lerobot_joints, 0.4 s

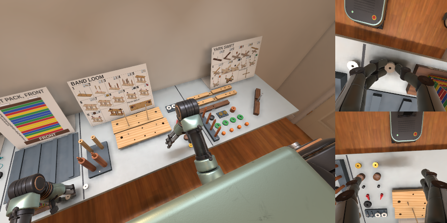R joints -1 -6 116 -6 -115 -93, 393 -216 135, 0 0 -100, 0 100 0, 126, tips 0 -75 146, 12 74 147, -12 74 147. L joints -7 23 95 23 -88 -78, 381 367 12, -1 0 -100, -18 98 0, 15, tips 0 16 145, 12 -16 146, -12 -16 146. Torso joints 887. Base. Camera 121 -28 787, 56 -23 -80, -38 -92 0
{"right_j1.pos": -1.1, "right_j2.pos": -5.7, "right_j3.pos": 116.3, "right_j4.pos": -6.3, "right_j5.pos": -115.1, "right_j6.pos": -92.8, "right_grip.pos": 100, "right_thumb_x.pos": 0.0, "right_thumb_y.pos": -74.9, "right_thumb_z.pos": 145.6, "right_index_x.pos": 11.5, "right_index_y.pos": 73.6, "right_index_z.pos": 146.7, "right_middle_x.pos": -11.5, "right_middle_y.pos": 73.6, "right_middle_z.pos": 146.7, "left_j1.pos": -6.6, "left_j2.pos": 23.4, "left_j3.pos": 94.8, "left_j4.pos": 23.2, "left_j5.pos": -88.0, "left_j6.pos": -77.8, "left_grip.pos": 12, "left_thumb_x.pos": 0.0, "left_thumb_y.pos": 16.1, "left_thumb_z.pos": 144.7, "left_index_x.pos": 11.5, "left_index_y.pos": -16.0, "left_index_z.pos": 146.3, "left_middle_x.pos": -11.5, "left_middle_y.pos": -16.3, "left_middle_z.pos": 146.1, "t1.pos": 887.2, "forward.pos": 0.0, "left.pos": 0.0, "turn_left.pos": 0.0}

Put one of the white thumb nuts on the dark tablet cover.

{"right_j1.pos": -1.2, "right_j2.pos": -5.7, "right_j3.pos": 116.4, "right_j4.pos": -6.3, "right_j5.pos": -115.1, "right_j6.pos": -92.8, "right_grip.pos": 100, "right_thumb_x.pos": 0.0, "right_thumb_y.pos": -74.9, "right_thumb_z.pos": 145.6, "right_index_x.pos": 11.5, "right_index_y.pos": 73.6, "right_index_z.pos": 146.8, "right_middle_x.pos": -11.5, "right_middle_y.pos": 73.6, "right_middle_z.pos": 146.8, "left_j1.pos": -7.2, "left_j2.pos": 24.7, "left_j3.pos": 98.6, "left_j4.pos": 24.1, "left_j5.pos": -90.8, "left_j6.pos": -77.6, "left_grip.pos": 0, "left_thumb_x.pos": 0.0, "left_thumb_y.pos": 6.3, "left_thumb_z.pos": 141.3, "left_index_x.pos": 11.5, "left_index_y.pos": -8.4, "left_index_z.pos": 143.6, "left_middle_x.pos": -11.5, "left_middle_y.pos": -8.8, "left_middle_z.pos": 143.8, "t1.pos": 887.3, "forward.pos": 0.0, "left.pos": 0.2, "turn_left.pos": 0.0}
